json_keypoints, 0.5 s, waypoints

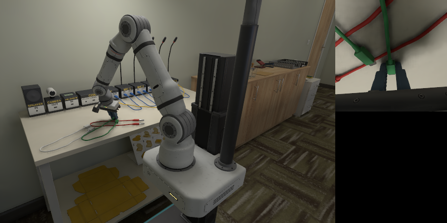R 96 -497 815, -36 -21 -91, 48 -88 1, 15. Base. Camera 544 503 1301, -60 -70 -38, -77 64 3
{"arm": {"points": [139.5, -472.2, 924.0, 87.4, -482.2, 815.0, 104.2, -512.6, 815.3]}, "base": [0.0, 0.0, 0.000]}

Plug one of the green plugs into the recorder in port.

{"arm": {"points": [156.3, -481.3, 985.1, 109.6, -502.6, 876.2, 120.9, -519.1, 876.4]}, "base": [0.1, 0.0, 0.000]}
